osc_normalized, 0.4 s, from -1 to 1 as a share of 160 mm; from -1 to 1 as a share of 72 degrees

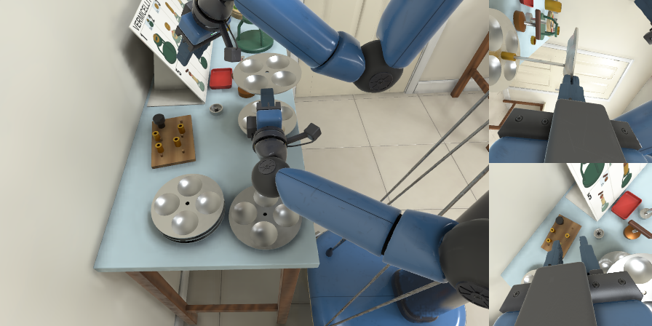R 561 -319 1082, 49 -33 -80, -64 -77 -7, 33. L 392 -258 1005, 0 -100 3, 0 3 100, 3. Base. Camera 414 275 1442, 5 -61 -79, -100 0 -6

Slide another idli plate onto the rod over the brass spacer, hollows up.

[0.000, 0.000, 0.000, 0.000, 0.000, 0.000, 0.30, -0.004, -0.001, -0.055, 0.000, 0.000, 0.000, 1.00, 0.000, 0.000, 0.000]
